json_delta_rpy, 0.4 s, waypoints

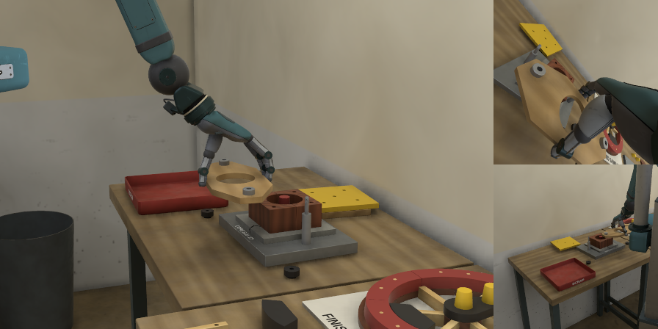R 484 408 1006, 15 -7 -99, 57 82 2, 96, tips 15 -14 121, 21 112 120, 4 112 123. Base. Camera 1360 -546 1361, -64 73 -24, 75 66 0

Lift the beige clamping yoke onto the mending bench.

{"arm": {"position": {"x": -8.3, "y": -78.9, "z": -49.7}, "rotation": {"roll": -0.4, "pitch": 0.3, "yaw": -5.2}, "thumb": {"thumb_x": -2.0, "thumb_y": 14.0, "thumb_z": 3.0}, "index": {"index_x": 1.0, "index_y": -8.0, "index_z": 3.0}, "middle": {"middle_x": 0.5, "middle_y": -8.4, "middle_z": 1.7}}}
